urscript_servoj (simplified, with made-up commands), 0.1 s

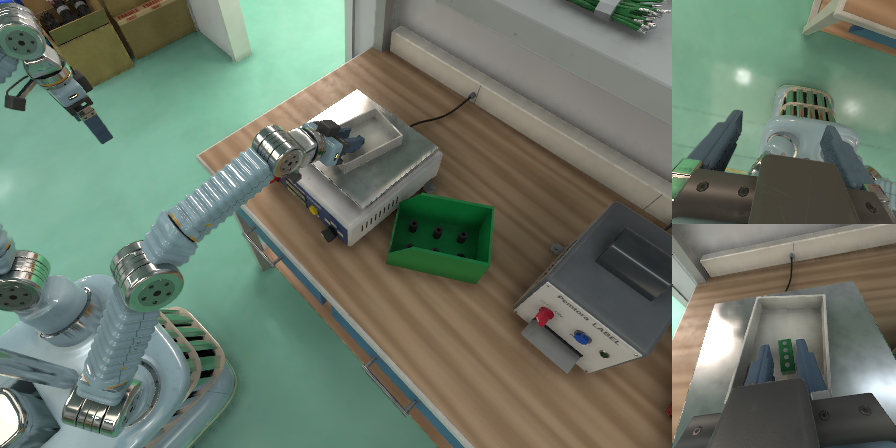R joints -26 43 -44 43 14 41 -6, 796 -244 155, 85 -5 -52, -5 -100 0, 29. L joints -24 11 1 64 -20 113 18, 425 203 186, 0 0 -100, 0 -100 0, 94. Torso joints 244. Camera 343 -639 806, 36 36 -86, 67 -74 -3
right: servoj([-0.4518, 0.7497, -0.7764, 0.7491, 0.2455, 0.7196, -0.1075])
right: rq_move(177)
left: servoj([-0.4141, 0.1917, 0.0129, 1.1125, -0.3477, 1.9647, 0.3127])
left: rq_move(0)
set_torso([0.244])

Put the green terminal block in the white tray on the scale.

right: servoj([-0.5338, 0.6660, -0.8108, 0.8323, 0.2019, 0.7330, -0.0967])
right: rq_move(69)
